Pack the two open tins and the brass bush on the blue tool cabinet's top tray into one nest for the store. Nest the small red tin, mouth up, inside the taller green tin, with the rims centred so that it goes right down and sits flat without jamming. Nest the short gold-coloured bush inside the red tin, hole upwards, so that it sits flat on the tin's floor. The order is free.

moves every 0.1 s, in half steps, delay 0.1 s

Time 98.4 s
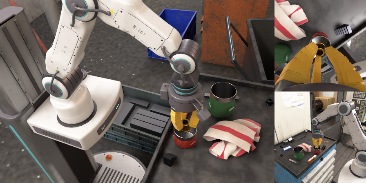C543 R515651369500600500422500437023e463556390

R498514500
hold
R498500498
hold
hold
hold
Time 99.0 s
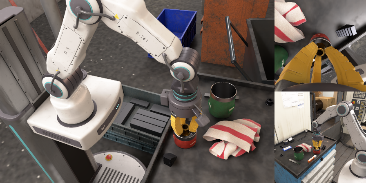C543 R515655369500600500422500437023e464557389

R500500500500500500510
R500500500500500500508
hold
hold
hold
hold
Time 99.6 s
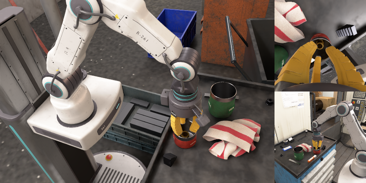C543 R515656370500600500422500437029e465557389

hold
hold
R498500498500500500480
hold
hold
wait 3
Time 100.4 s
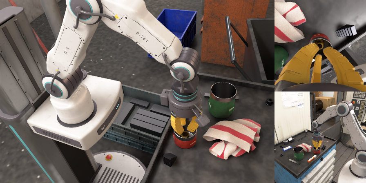C543 R515656369500600500422500437011e464557389

hold
hold
R500502498497500493500
R502508498492502482500
R502512498490502473500
R502512498488500469500
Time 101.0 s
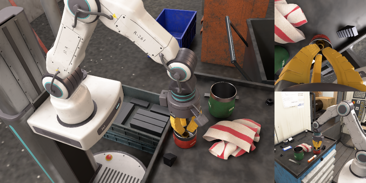C543 R516656369506600498422503438009e463555390

R503510497488500471500
R500506498491500477500
R500502498495500487511
R500500498
hold
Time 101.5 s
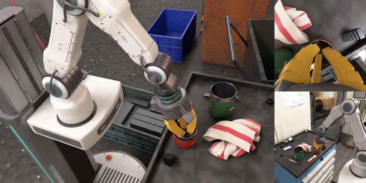C543 R516659369528595489424515437009e457552392

hold
hold
hold
hold
hold
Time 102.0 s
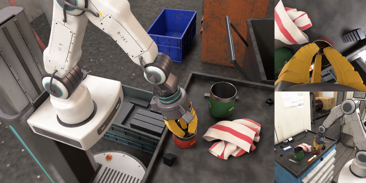C543 R516659369528595489424515437016e457552392

hold
hold
hold
hold
hold
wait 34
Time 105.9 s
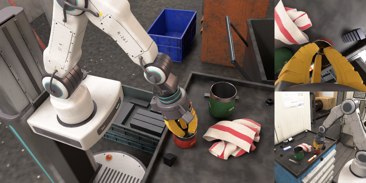C543 R516659369528595489424515437017e457552392

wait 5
R500476500
R502452500
R509430506500496500500
R521420515500494500500
R539424529500490500500
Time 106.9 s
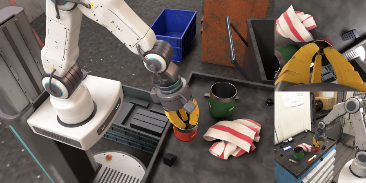C543 R518648370528595489425515435017e452549395

R553434540500484500500
R563446549500482500500
R568456554500482500500
R571464559500482500500
R573472559500482498500
